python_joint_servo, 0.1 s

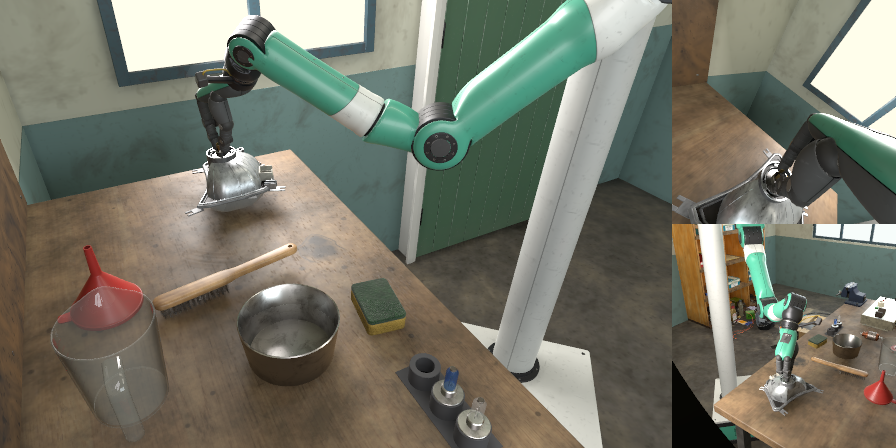R joints 80 38 82 -25 -89 37, 141 -744 139, 0 -5 -100, -55 -84 5, 1, tips 19 41 153, 25 68 155, 9 56 79. Camera 977 -211 582, -79 -25 -56, -31 95 0
arm.servo_j([1.390, 0.670, 1.434, -0.438, -1.552, 0.649])
arm.gripper.move(0.001)
arm.move_thumb(0.019, 0.041, 0.153)
arm.move_index(0.025, 0.068, 0.155)
arm.move_middle(0.009, 0.056, 0.079)

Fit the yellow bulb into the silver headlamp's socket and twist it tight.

arm.servo_j([1.366, 0.690, 1.383, -0.522, -1.593, 0.793])
arm.gripper.move(0.000)
arm.move_thumb(0.025, 0.063, 0.145)
arm.move_index(0.029, 0.045, 0.146)
